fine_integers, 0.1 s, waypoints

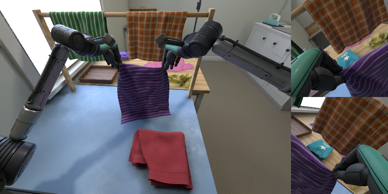R 638 -21 1038, 26 22 -94, 93 22 30, 0, tips 15 43 125, 22 52 126, 5 49 126, -13 47 122, -27 49 109. L 635 173 1038, 27 -19 -94, -94 17 -31, 0, tips 15 -42 125, 21 -53 126, 4 -48 125, -13 -47 121, -28 -49 109. Base. Head 6 32. Camera 155 9 1282, 76 9 -64, 10 -100 -2
63812,-2103,103756,18471,23972,5128,0,1476,4318,12536,2205,5172,12612,489,4946,12624,-1274,4730,12198,-2714,4939,10925,63464,17327,103798,-19079,23259,-4997,0,1536,-4218,12475,2057,-5258,12624,402,-4845,12538,-1259,-4669,12142,-2789,-4886,10946,0,0,0,999,5505

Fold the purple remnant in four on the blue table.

63068,1286,106617,18301,23911,5317,0,2126,8786,9901,1839,2631,11333,495,3530,11789,-1271,4795,12192,-2715,4982,10922,62073,20713,106633,-19200,22993,-5127,0,1724,-6434,11534,1969,-3724,12011,479,-4098,12151,-1253,-4796,12208,-2782,-4883,10946,6,9,1,825,5505
